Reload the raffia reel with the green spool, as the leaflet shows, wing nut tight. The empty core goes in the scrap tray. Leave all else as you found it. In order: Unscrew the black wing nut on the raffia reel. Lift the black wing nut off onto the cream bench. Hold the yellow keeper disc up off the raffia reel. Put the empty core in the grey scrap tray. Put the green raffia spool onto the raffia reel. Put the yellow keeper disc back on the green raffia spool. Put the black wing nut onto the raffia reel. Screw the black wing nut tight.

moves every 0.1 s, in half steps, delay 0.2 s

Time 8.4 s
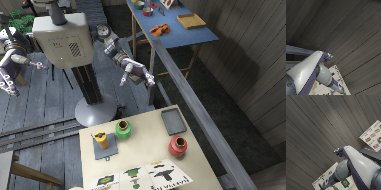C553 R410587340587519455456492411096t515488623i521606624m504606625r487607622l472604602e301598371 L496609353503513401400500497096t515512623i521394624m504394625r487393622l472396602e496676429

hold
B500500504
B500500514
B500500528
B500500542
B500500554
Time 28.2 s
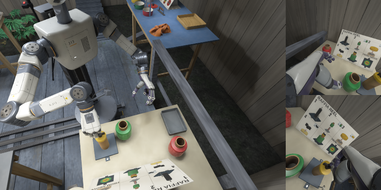C553 R451668328500600500533500406000t521544580i518548625m506544574r490540566l478538559e364645339 L501663374459570441418500557076t515499625i524408626m506408625r490460566l478461560e498679484

Rt499499516i499515504m499500510
Rt497483537i501530505m499508530
Rt495456541i504546501m499536546l501500500
Rt495450528i505540498m501559540
Rt497459508i505530495m501553521l501501500
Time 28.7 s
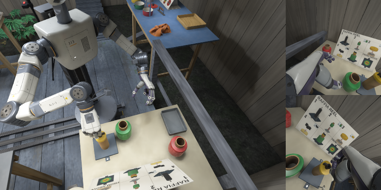C553 R451668328500600500533500406003t519538606i517567629m505546595r490540566l478538559e364645339 L501663374459570441418500557076t515499625i524408626m506408625r490460566l478461560e498679484

Rt499480498i504516496m501529503
Rt500491498m500512499
hold
hold
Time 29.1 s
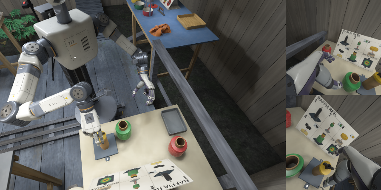C553 R451668328500600500533500406096t516490624i523602626m506602625r490540566l478539559e364645339 L501663374459570441418500557076t515499625i524408626m506408625r490460566l478461560e498679484

hold
R500502500t499512501i500488500m500488500
R499506498t499517501
R499510498i500489500m500488500
R499510498t500512500i500489500m500488500
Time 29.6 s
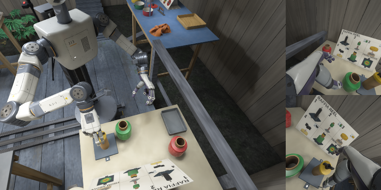C553 R451668328500600500533500406084t515497624i524594626m506597625r490540566l479539559e364646339 L501663374459570441418500557076t515499625i524408626m506408625r490460566l478461560e498679484

R500510500t500514500i500487500m500488500
R500510500t500515500i500488500m500488500
R500510500t500513500i500488500m500488500
R499510498500498500500t500510500i500488500m500488500
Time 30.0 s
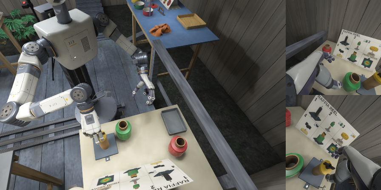C553 R451670328500600500533500406057t515511624i524582625m506585625r490540566l479539559e364646339 L501663374459570441418500557076t515499625i524408626m506408625r490460566l478461560e498679484

R499510498t500508500i500489500m500488500
R500508500t500502500i500494500m500495500
R500508500t500502500m500495500
R500508500t500499500i500499500m500499500
